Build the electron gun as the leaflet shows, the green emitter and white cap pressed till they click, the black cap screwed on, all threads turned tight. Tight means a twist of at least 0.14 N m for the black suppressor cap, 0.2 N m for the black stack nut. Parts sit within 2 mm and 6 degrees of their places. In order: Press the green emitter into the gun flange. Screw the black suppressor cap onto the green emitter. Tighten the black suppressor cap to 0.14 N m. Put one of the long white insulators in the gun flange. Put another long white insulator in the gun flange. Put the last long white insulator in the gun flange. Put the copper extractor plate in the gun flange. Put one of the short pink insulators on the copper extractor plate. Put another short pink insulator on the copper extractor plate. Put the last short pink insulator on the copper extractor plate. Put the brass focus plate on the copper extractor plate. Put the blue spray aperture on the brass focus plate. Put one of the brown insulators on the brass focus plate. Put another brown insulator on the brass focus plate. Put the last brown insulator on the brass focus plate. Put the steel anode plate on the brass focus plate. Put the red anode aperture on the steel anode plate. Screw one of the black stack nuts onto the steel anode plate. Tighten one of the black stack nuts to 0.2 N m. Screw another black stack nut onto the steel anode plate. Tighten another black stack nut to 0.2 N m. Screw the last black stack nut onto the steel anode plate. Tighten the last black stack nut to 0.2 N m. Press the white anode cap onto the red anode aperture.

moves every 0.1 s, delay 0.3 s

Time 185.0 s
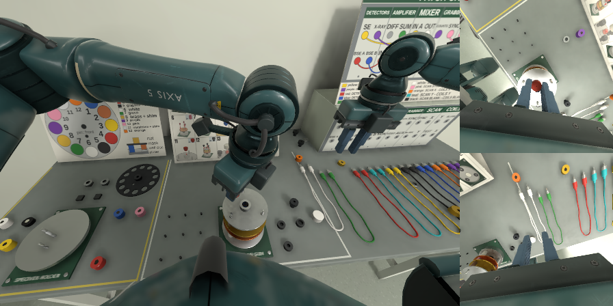C542 R572571330500600499600500493023e621524274 L501574299485598511563501578019e432514303

hold
hold
L500500500
hold
hold
hold
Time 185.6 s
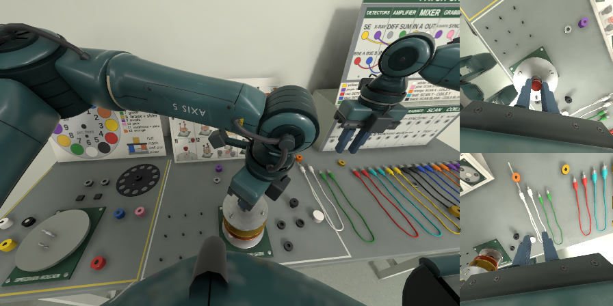C542 R572571330499600499600500493023e621524274 L505578297486598511563501578019e439516304

L500501500
L499502501
L499503500
L500504500
L500504500
L500504500
hold
L500501500
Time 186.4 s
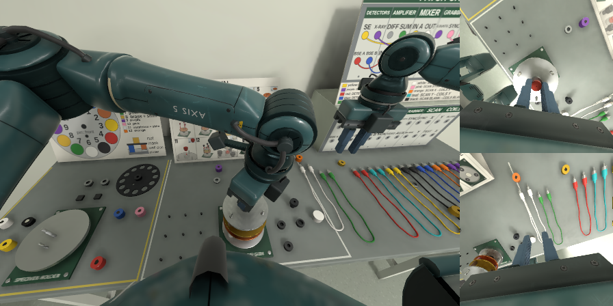C542 R572571330499600499600500493023e621524274 L505579298486598511563501578019e439517304

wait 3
L500501500
L500502500
L500503500
L500502500500500500510
L500501500
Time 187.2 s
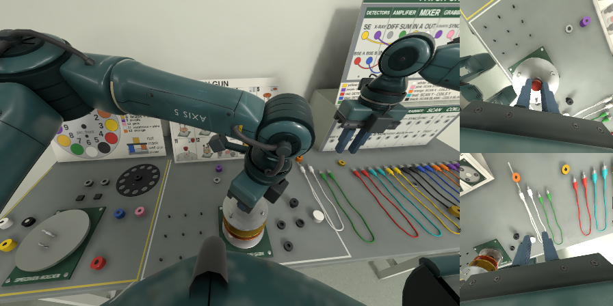C542 R572571330499600499600500493023e621524274 L505581298486598511563501578019e439518304

L500501500
hold
hold
hold
R498497499500498500500 L499492500500501500500
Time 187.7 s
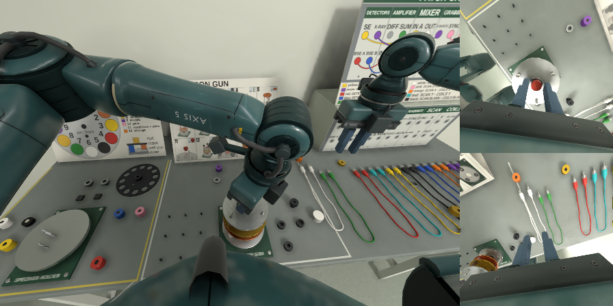C542 R572571330499600499600500493023e621524274 L505582298486598511563501578029e439518304

R495495497500493500503 L495483501500503500500
R487502493500481500500 L483476503499505499500
R478512488500469500504 L469474504498508498500
R471523485500459500500 L457477506498510498500
R468529483500453500503e494501511 L451482507498511498500
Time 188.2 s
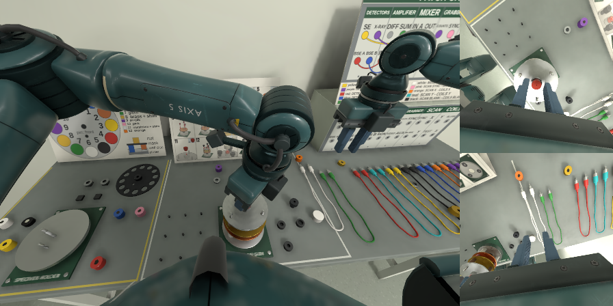C542 R571570329499600500600501500026e621524275 L504577298486598511565501576029e438517304

R469533483500451500500e493501513 L449487508497511498500
R471535484500450500504e491504516 L447490508497511498500
R474538486499451500500e490507518 L447493507497511499500
R477538487499453500500e491508517 L447495507497511499500
R483535490500458501500e491509514 L447496508497511499500
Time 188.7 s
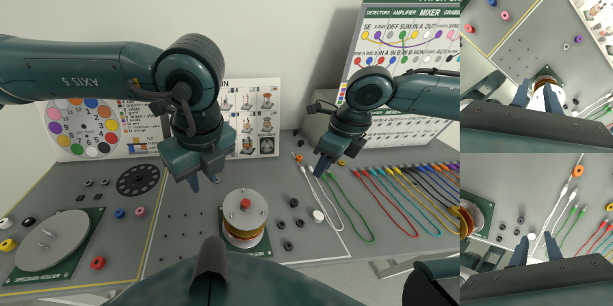C542 R555584321500600500570500572036e619525280 L480567301493599509578500562029e412516298

R488530494500465501503 L447497508498510499500
R494522497500476500500 L447499507498511500500
R498513499500486500500 L447501507497511500500
R500506500500493500500 L447504508497511500500
L449506508497510499500e476510464
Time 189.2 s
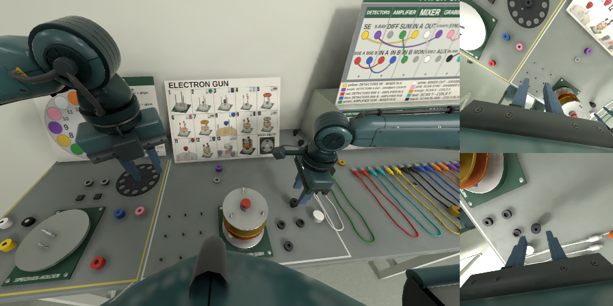C542 R546602316500600499501501600039e614529288 L452564305498600506589499546029e384523282

L456508506497509500500e482508470
L466510504498508500500
L479511503499506500500
L489509502499503500500
L496505501
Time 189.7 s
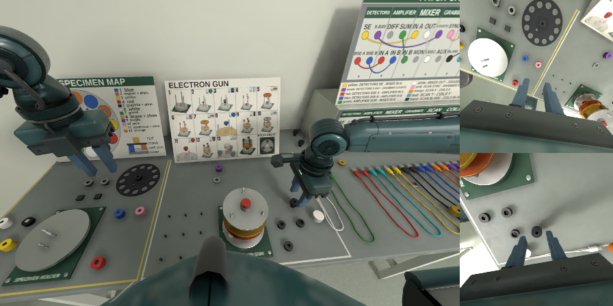C542 R546605316500600499492501600039e613530289 L426567309500600500596500528029e370530264

R500500500
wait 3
L500500500
hold
hold
R500508500
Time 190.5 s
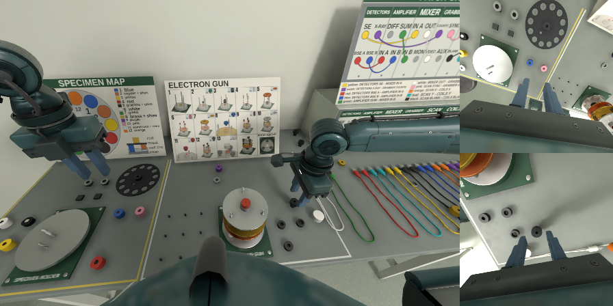C542 R546605316500600499492501600039e613530289 L422570309501600499597500524029e368533260

R500516501
R500518501
R500514500
hold
R500502500
hold
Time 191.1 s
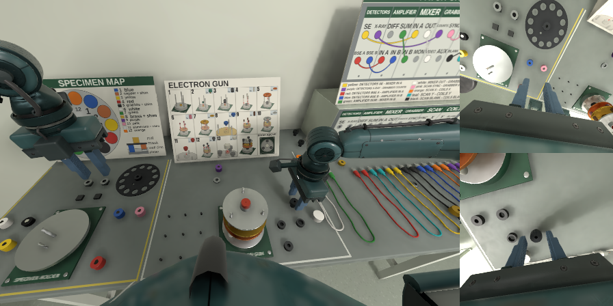C542 R546610316500600499492501600039e612532290 L422570309501600499597500524029e368533260

R500500500500500501461
hold
hold
R500501500
hold
hold
